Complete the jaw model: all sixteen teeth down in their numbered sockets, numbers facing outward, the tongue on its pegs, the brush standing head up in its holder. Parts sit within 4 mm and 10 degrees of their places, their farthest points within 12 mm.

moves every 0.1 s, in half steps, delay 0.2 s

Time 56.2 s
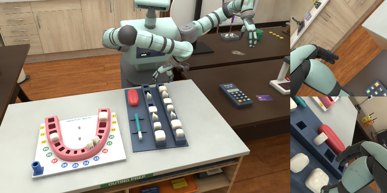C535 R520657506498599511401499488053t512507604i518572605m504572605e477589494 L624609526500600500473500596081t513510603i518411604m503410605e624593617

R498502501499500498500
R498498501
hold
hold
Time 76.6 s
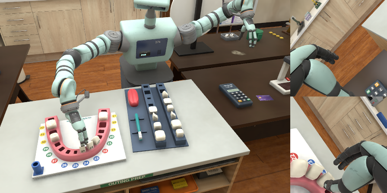C535 R439655400500600499551499414034t512516604i518562605m503563605e410616491 L624609526500600500473500596081t513510603i518411604m503410605e624593617

R549498559502424499500
R552498560502422499500
R552498560502422499500
R552498560502422499500
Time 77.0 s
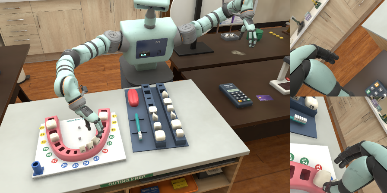C535 R449655412500600499587499450041t512513604i518567605m503566605e409617492 L624608526500600500473500596081t513510603i518411604m503410605e624593617

R552496560502424499500
R552498560502424499500
R552498560502422499500
R552496560500422500500
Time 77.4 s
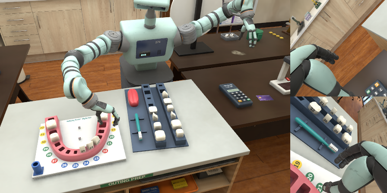C535 R461655424501600499600499507041t512513604i518567605m503566605e414616489 L624609526500600500473500596081t513510603i518411604m503410605e624593617

R552498560500422500500
R552498562503422501500
R552498560503424501500
R550498561500424500500
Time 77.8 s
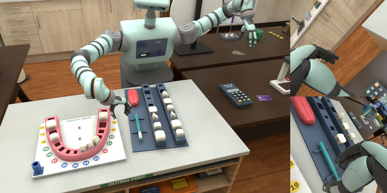C535 R472655437501600500579499562041t512513604i518567605m503566605e424614485 L624609526500600500473500596081t513510603i518411604m503410605e624593617

R550498561500424500500
R550496561501424502500
R549496559500424500500
R549498559500424500500
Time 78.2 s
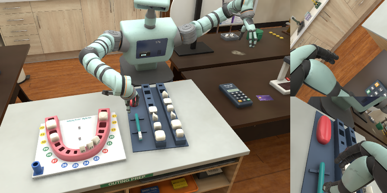C535 R484655450500600501531499595041t512513604i518567605m503566605e434609483 L624609526500600500473500596081t513510603i518411604m503410605e624593617

R550498561500424500500
R549498559500424500500
R549498559500424500500
R549496559502424499500
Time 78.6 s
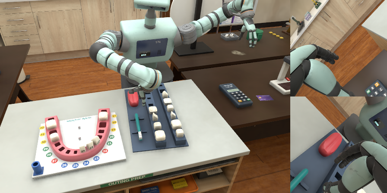C535 R495655463499600500472500596041t512513604i518567605m503566605e447603483 L624609526500600500473500596081t513510603i518411604m503410605e624593617

R547496559502424499500
R547498559499424498500
R548498557499426498500
R547496558500426500500
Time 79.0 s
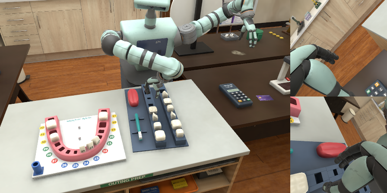C535 R507655475499600500423499564041t512513604i518567605m503566605e461596486 L624609526500600500473500596081t513510603i518411604m503410605e624593617

R546498556502428499500e554480525
R539502549501438497500e545492520
R531508538499450498500e535498515
R518514525499468498500
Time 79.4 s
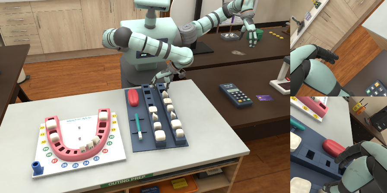C535 R518655488499600500401499511041t512513604i518567605m503566605e473590492 L624609526500600500473500596081t513510603i518411604m503410605e624593617

R507516514501484497500
R501508504
R498500501500500500500
hold
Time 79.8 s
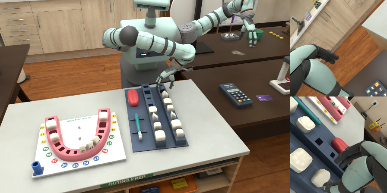C535 R523658494500600500401500484041t512513604i518567605m503566605e478590494 L624609526500600500473500596081t513510603i518411604m503410605e624593617

hold
R498512501
R497526499t500504500i500497500m500497500
R496536499t500506500i500495500m500495500
